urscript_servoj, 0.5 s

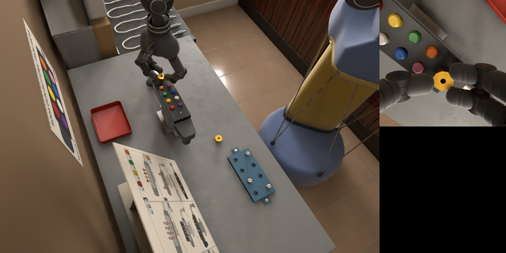R joints -10 142 -33 110 -30 35 -145, 510 -756 162, 0 0 -100, -11 -99 0, 14, tips 0 -21 159, 15 16 161, -15 15 160. Torso joints 578. Base. Camera 992 -527 769, -49 -12 -86, -34 94 6
servoj([-0.1724, 2.4866, -0.5706, 1.9152, -0.5245, 0.6090, -2.5339])
rq_move(231)
set_thumb([0.000, -0.021, 0.159])
set_index([0.015, 0.016, 0.161])
set_middle([-0.015, 0.015, 0.160])
set_torso([0.578])
set_base([0.000, 0.000, 0.0000])

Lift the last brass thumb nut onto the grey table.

servoj([-0.0727, 2.3479, -0.4679, 1.9036, -0.7841, 0.5559, -1.6988])
rq_move(216)
set_thumb([0.000, -0.024, 0.159])
set_index([0.015, 0.023, 0.160])
set_middle([-0.015, 0.022, 0.160])
set_base([0.000, 0.000, 0.0001])
